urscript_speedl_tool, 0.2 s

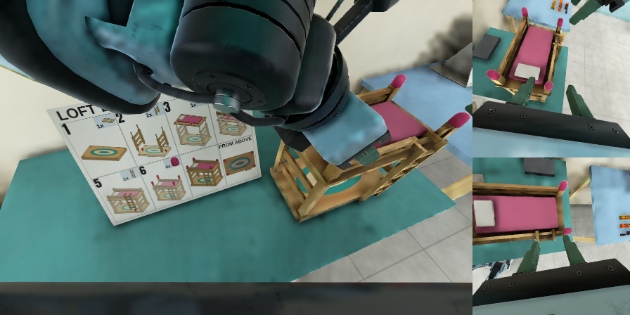R 360 160 224, 12 88 46, 84 -33 43, 46. L 148 185 175, 69 68 25, 35 0 -94, 63. Base. Head 0 53. Camera 505, 0 80 60, 100 0 0

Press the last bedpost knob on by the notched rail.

speedl(in_tool([0.000, 0.000, 0.000, 0.00, 0.00, 0.00]), a=5) # right
rq_move(148) # right
speedl(in_tool([0.059, -0.001, -0.117, 0.00, 0.00, 0.00]), a=5) # left
rq_move(99) # left
set_base([0.000, 0.000, 0.00])
set_head([0.00, 0.00])
